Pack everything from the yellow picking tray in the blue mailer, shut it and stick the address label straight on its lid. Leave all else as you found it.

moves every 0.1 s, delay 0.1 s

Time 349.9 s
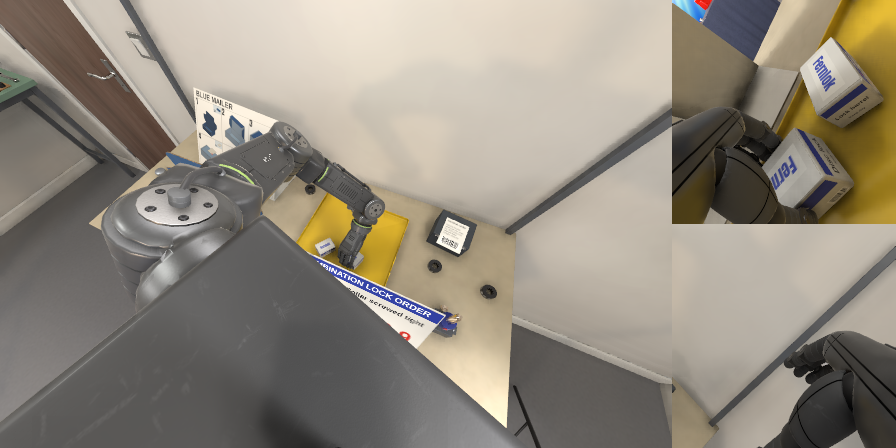C560 R630574272507594533520466592080t513490603i518589604m503590605r489590602l476588586e608566168 L511678321515598485571500570045t513490605i518433606m503432605r489432602l477427592e472582340 E542560

L498481499
L499466499
L500453499e488471513
L502443498500497500500e485467513
L505437497500491499500t499476494r501504500l500501500e483461513
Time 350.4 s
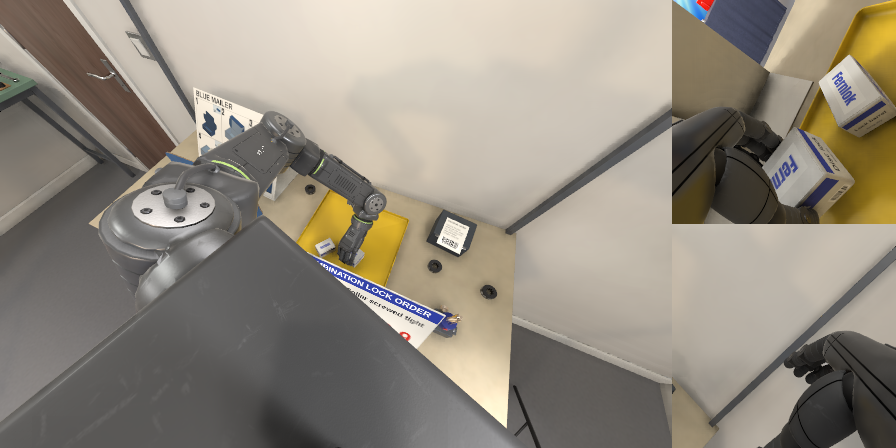C560 R630573272507594533520466592080t513490603i518589604m503590605r489590602l476588586e608565167 L512664321515598486571499571045t514489605i518432606m503432606r489432602l477427592e467573344 E542560

L508433495500485498500e481458512
L511432493500480498500e477461508
L513431491500477498500e475465505
L514431490500475497500e474469502
L515431490500475497500e475470501
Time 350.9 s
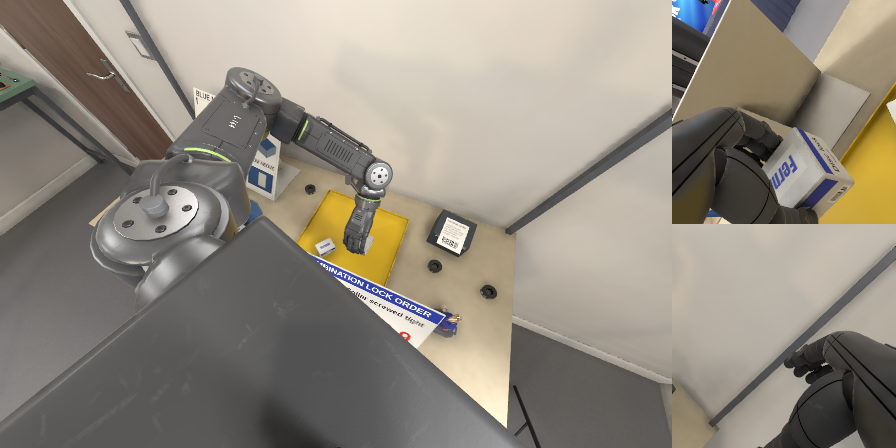C560 R630573272506594533520466592080t513490603i518589604m503590605r489590602l476588586e608565167 L516638319521597491552497586045t513489604i518432606m503432606r490432602l477428592e456557348 E542560

Re500501502 L514431490499475497500e477473498
L515431490499476497500e479475498
L515431490499476497500e480478497
L513436490500477497500
L511444491500480498500
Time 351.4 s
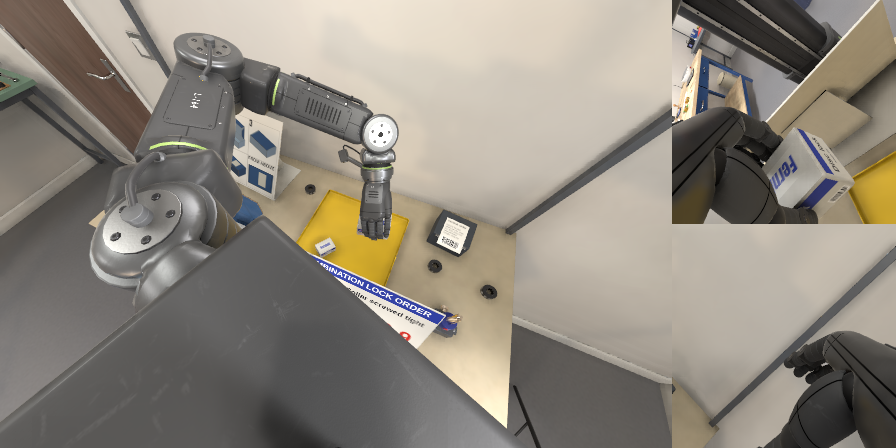C560 R630573272506594533520466592080t513490603i518589604m503590605r489590602l476588586e608565167 L523609315526596500518495598045t513489604i518432606m503432606r490432602l477428592e447546347 E542560

L508459493500485498500
L504477496
L501490498
hold
hold
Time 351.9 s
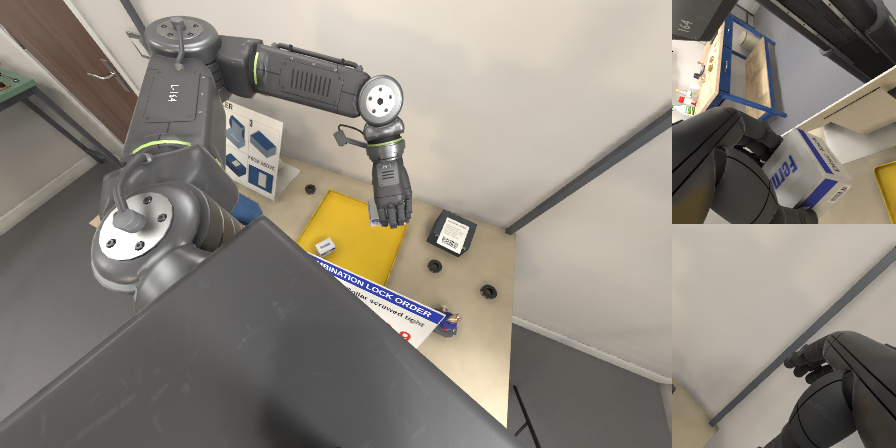C560 R630574272507594533520466592080t513490603i518589604m503590605r489590602l476588586e608565168 L526597314528596505501494600045t513489604i518432606m503432606r490432602l477428592e445543346 E542560

hold
B500501501
B497506506
B492517515
B486528525
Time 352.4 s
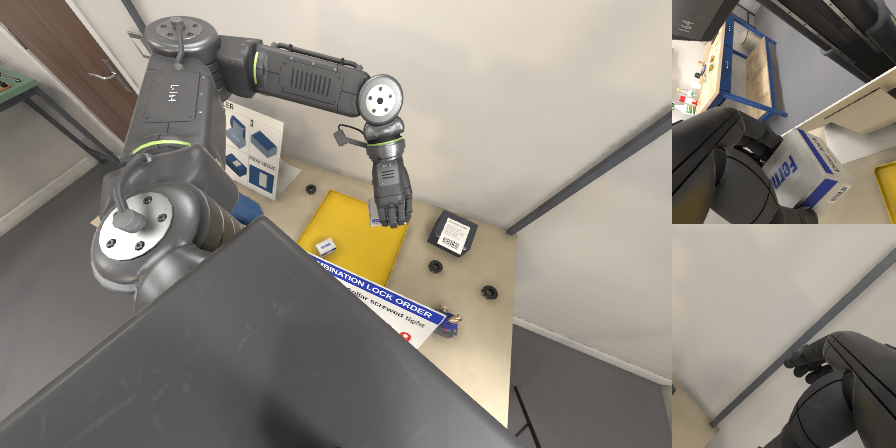C559 R629574272506594534520466592080t513490603i518589604m503590605r489590602l476588586e605565168 L525597314527596505501494600045t513489604i518432606m503432606r490432602l477428592e442543347 E542560

B480538535
B475547543
B473552547
B472554549
B471554550
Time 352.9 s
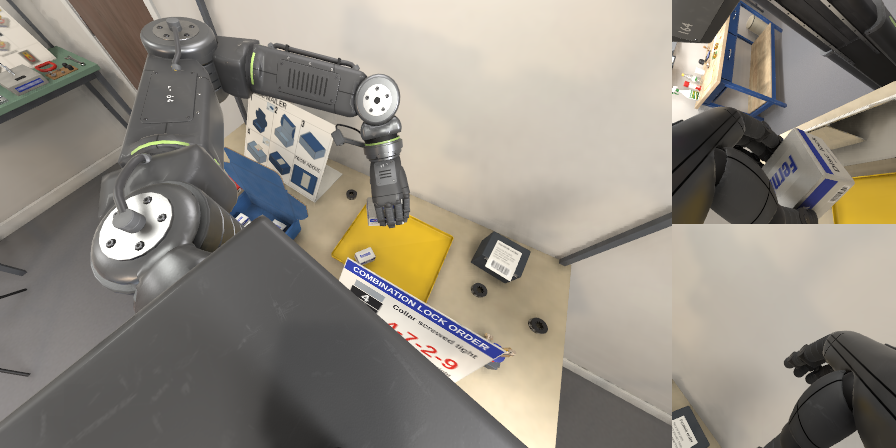C560 R629573272507594533520466592080t513490603i518589604m503590605r489590602l476588586e606565170 L525597313528596505501495600045t513489604i518432606m503432606r490432602l477428592e439543345 E542560

B473551547
B476545542
B481537534
B486527525
B492516515
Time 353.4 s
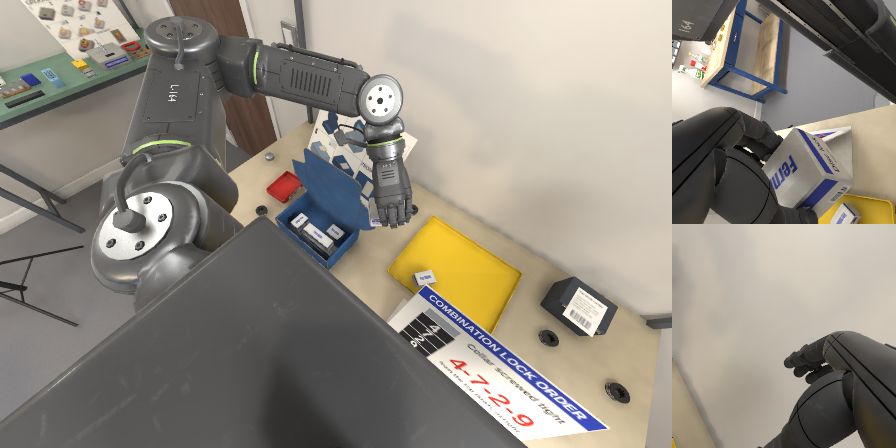C560 R630573272507594533520466592080t513490603i518589604m503590605r489590602l476588586e609565168 L527597313528596505501495600045t513489604i518432606m503432606r490432602l477428592e445543345 E542560

hold
hold
hold
hold
hold
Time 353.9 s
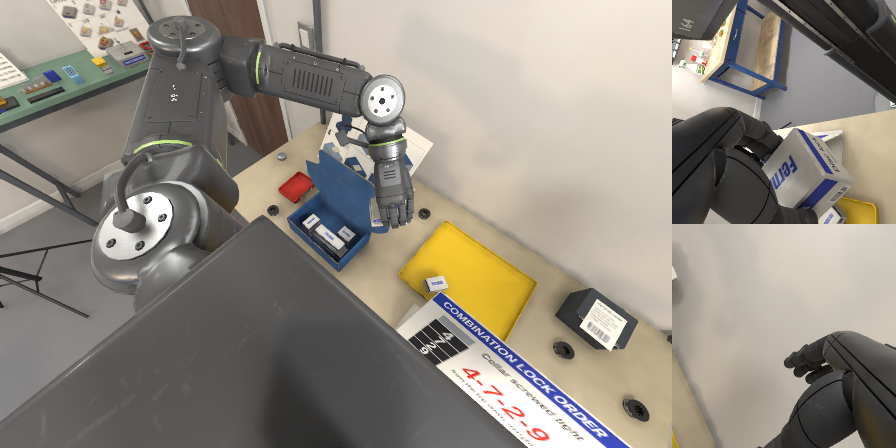C560 R630574272506594533520466592080t513490603i518589604m503590605r489590602l476588586e607566168 L526597314528596505501494600045t513489604i518432606m503432606r490432602l477428592e443543347 E542560

hold
hold
L500499499
hold
hold
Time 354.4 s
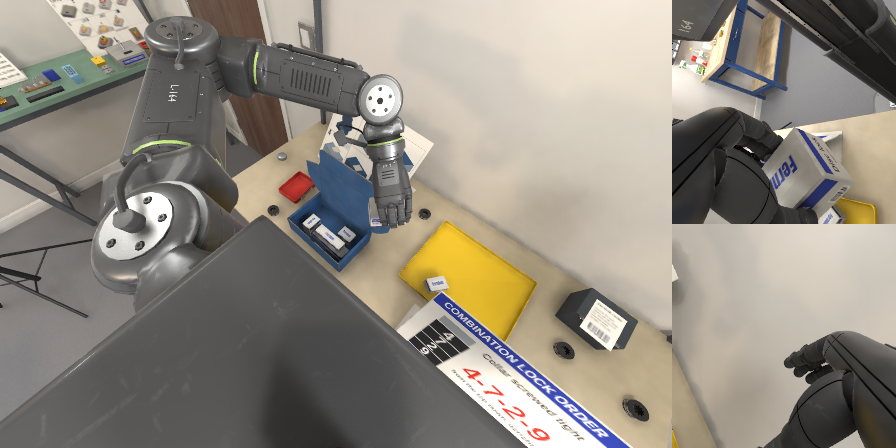C560 R630574272507594533520466592080t513490603i518589604m503590605r489590602l476588586e608566168 L526597314528596505501495600045t513489604i518432606m503432606r490432602l477428592e445543346 E542560

hold
hold
hold
L492508501500496500500
L486520504499491501500
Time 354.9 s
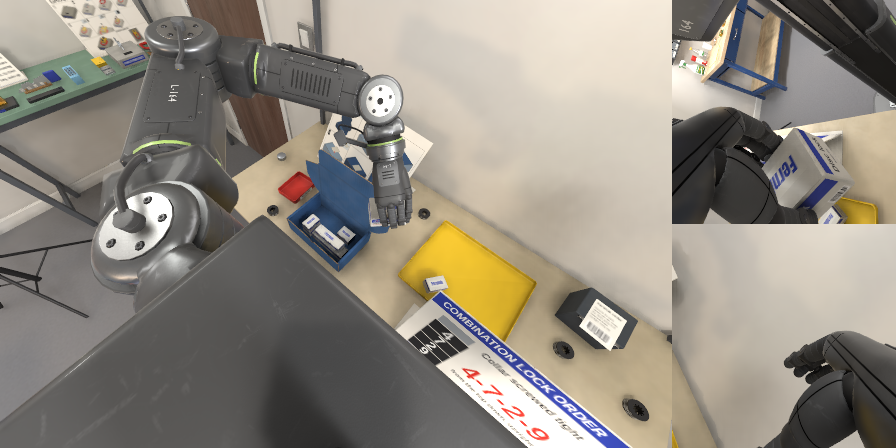C560 R630573272507594533520466592080t513490603i518589604m503590605r489590602l476588586e608565167 L526597314528596505501494600045t513489604i518432606m503432606r490432602l477428592e444544346 E542560

L479536508498486501500
L475547512498482501500
L474554516498479501500
L476555519499479501500
L479555522499479501500e484513492
